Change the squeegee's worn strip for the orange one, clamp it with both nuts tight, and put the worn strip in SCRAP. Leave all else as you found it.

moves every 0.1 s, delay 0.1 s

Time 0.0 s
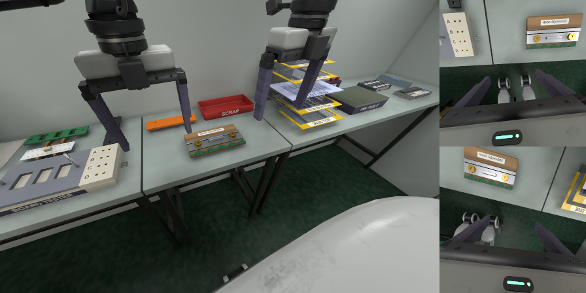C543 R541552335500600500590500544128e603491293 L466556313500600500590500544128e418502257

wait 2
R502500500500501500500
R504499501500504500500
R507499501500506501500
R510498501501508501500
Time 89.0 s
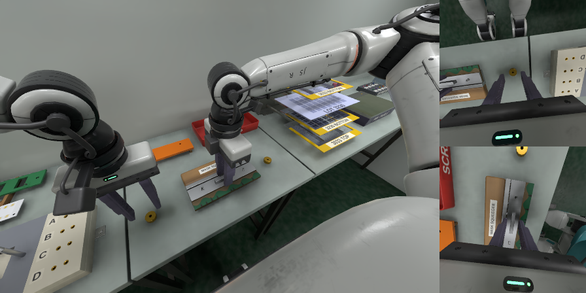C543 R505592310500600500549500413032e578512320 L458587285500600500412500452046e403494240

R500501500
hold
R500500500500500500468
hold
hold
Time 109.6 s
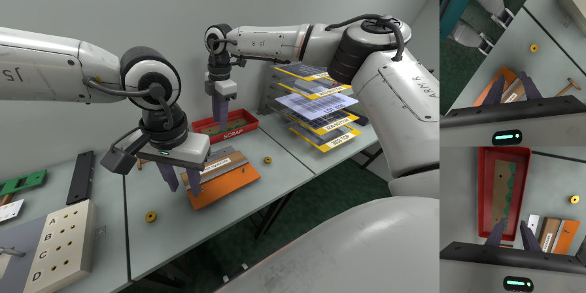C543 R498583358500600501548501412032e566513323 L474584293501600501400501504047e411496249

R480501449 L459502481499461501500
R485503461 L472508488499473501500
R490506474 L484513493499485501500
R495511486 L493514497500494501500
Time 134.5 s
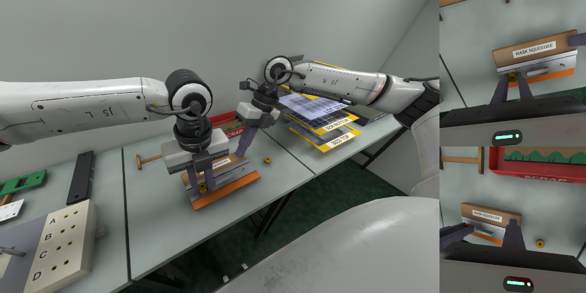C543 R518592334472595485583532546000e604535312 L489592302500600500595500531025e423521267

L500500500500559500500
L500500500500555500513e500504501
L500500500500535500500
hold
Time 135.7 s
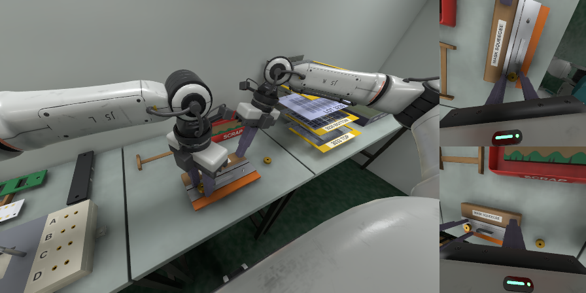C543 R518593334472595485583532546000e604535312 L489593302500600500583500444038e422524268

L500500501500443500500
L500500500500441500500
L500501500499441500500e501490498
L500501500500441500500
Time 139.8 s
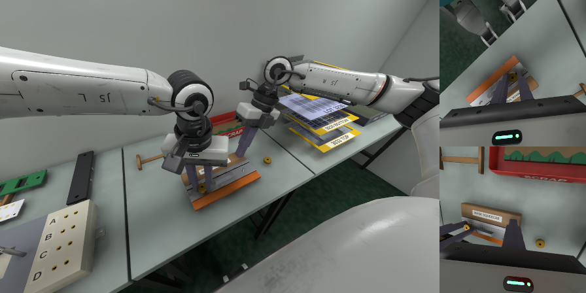C543 R518593333472595485583532546000e604535312 L489593302500600501402500517025e427508264

L499500500499559500500
L499500500499559500500
L499501500500559500500
L499501500500558500500
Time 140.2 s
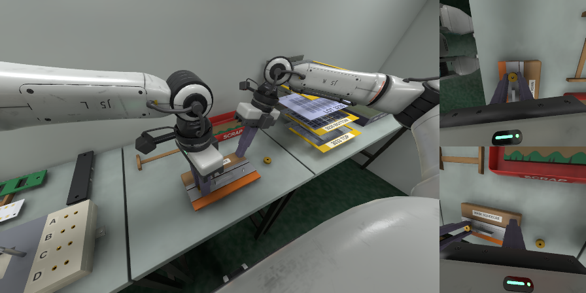C543 R517593333472595485583532546000e604535312 L489593302500600500462500592025e424514266

L499500500499558500500
L499500500499559500500
L499500500500559500500e500507502
L499500500500559500500
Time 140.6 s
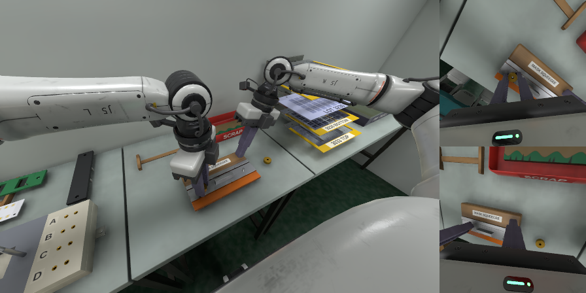C543 R517593334472595485583532545000e604535312 L489593302501600500537500593025e423519267

L499500501500559500500
L500500501500559500500
L500501501500558500500
L500501501500559500500
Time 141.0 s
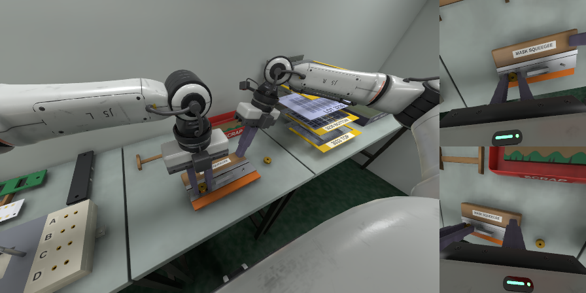C543 R517592334472595485583532545000e604535312 L489593302500600500595500530025e423522267

L500500501500559500500
L500500501500555500513e501503501
L500500501500534500500
L500500501500512500500
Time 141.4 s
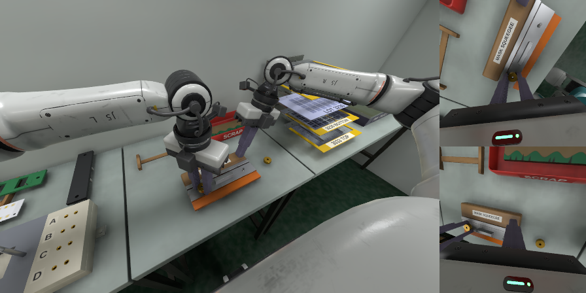C543 R518592334472595485583532545000e604535312 L489593302500600500585500447025e422525268

hold
L500501500500496500500
L501501500500476500500
L500501500500455500500
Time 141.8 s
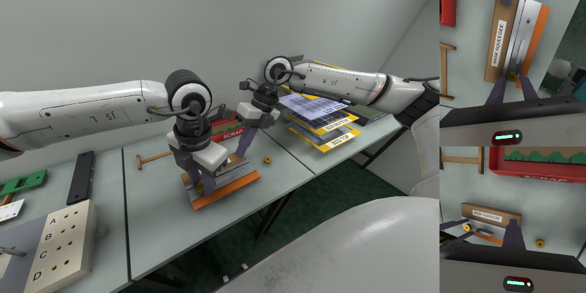C543 R518592334472595485583532545000e604535312 L489593302500600500583500444038e422525268

L500500500500445500500
L500500500500443500500
L500500500500443500500
L500500500500443500500e503490499
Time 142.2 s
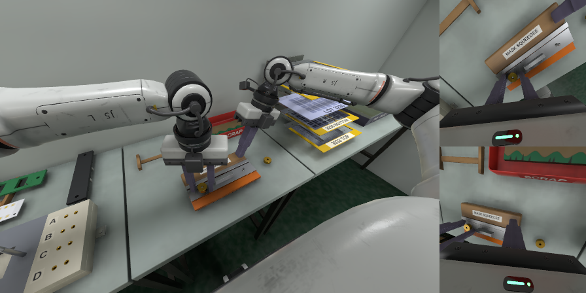C543 R518592334472595485583532546000e604535312 L489593302500600500598500522038e423522267

L500500501500443500500
L500500501500443500500
L500501501500444499500
L500501500500444499500
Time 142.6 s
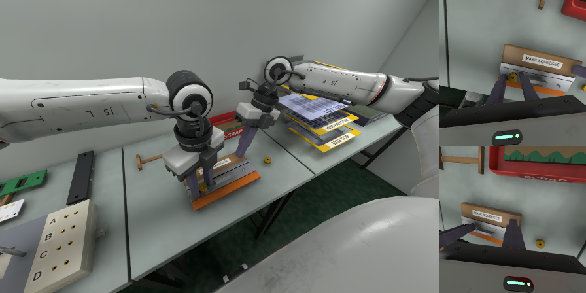C543 R518593334472595485583532546000e604535312 L489593302500600500556500583038e423519267

L500500500500443500500e502488497
L500500501500443500500
L500500500500443500500
L500500500500443500500
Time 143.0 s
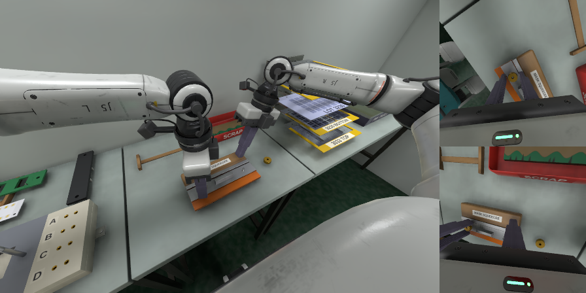C543 R517592334472595485583532546000e604535312 L489593302500600500465500594038e425513266

L500500500500443500500e505487497
L500500501500443500500
L500500501500443500500
L500501501500444500500
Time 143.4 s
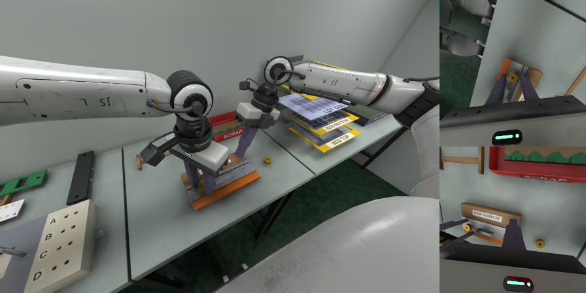C543 R517593334472595485583532546000e604535312 L489593302500600500406500534038e427508264

L500500501500444500500e507485495
L500500500500443500500
L500500500500443500500
L500501500500447500463
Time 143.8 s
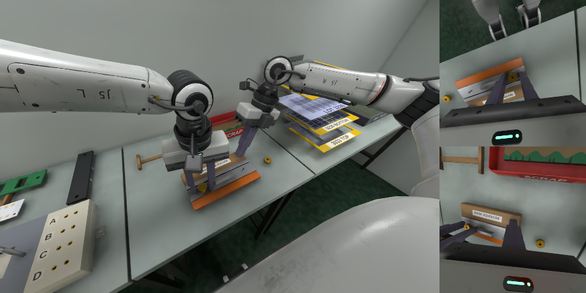C543 R517592334472595485583532546000e604535312 L489592302500600500413500451038e430502262

L500500501500467500500
L500500501
hold
L500501500500500500500
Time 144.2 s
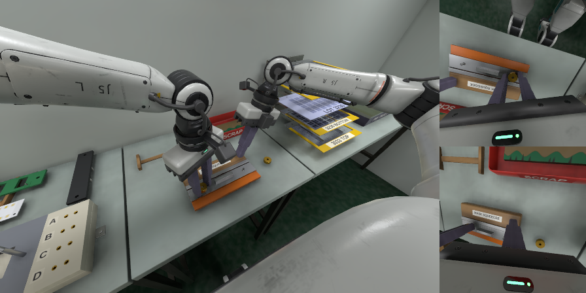C543 R518592334472595485583532546000e604535312 L489592302500600500438500421024e431500261

hold
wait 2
L500501500500523500500
L500501500500545500500
L500501500500553500500
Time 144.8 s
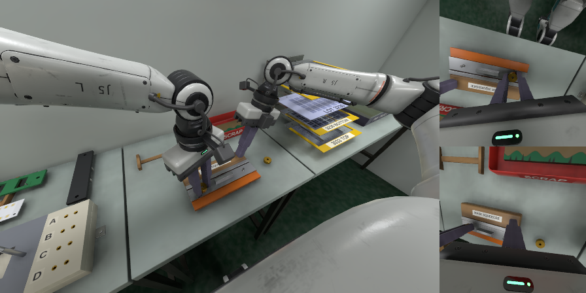C543 R517592334472595485583532545000e604535312 L489592302500600500422500437024e430502262

L500501500500553500500
L500501500500553500500
L500501500500553500500
L500501500500553500500e496510503
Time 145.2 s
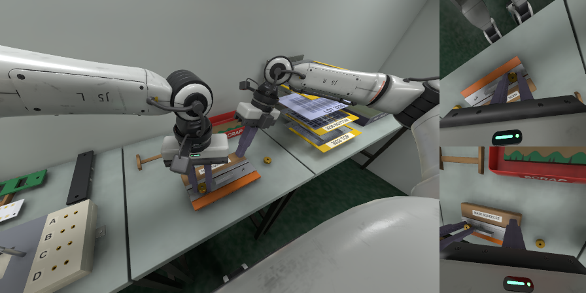C543 R518592333472595485583532545000e604535312 L489592302500600500401500512024e426508264

L500501500499554500500
L500501500500554500500
L500501500500553500500
L500501500500553500500
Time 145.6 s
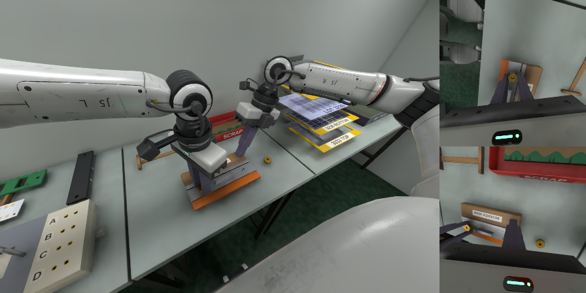C543 R518592334472595485583532545000e604535312 L489592302500600500432500574024e425512265

L500500500500553500500
L500500500500553500500
L500500500500554500500
L500500500500554500500e500506502
